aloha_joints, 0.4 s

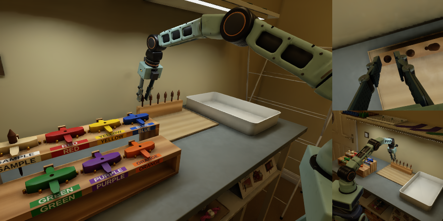R joints 19 61 9 45 -12 55 10, 771 -215 134, 32 -12 -94, -35 -94 0, 32. Torso joints 386. Base. Camera 224 499 409, 46 -81 -36, -85 -52 7
[0.333, 1.059, 0.162, 0.791, -0.205, 0.955, 0.170, 0.23, 0.386, 0.000, 0.000, 0.000]

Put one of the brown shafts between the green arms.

[0.334, 1.058, 0.162, 0.791, -0.205, 0.955, 0.170, 0.01, 0.386, 0.000, 0.000, 0.000]
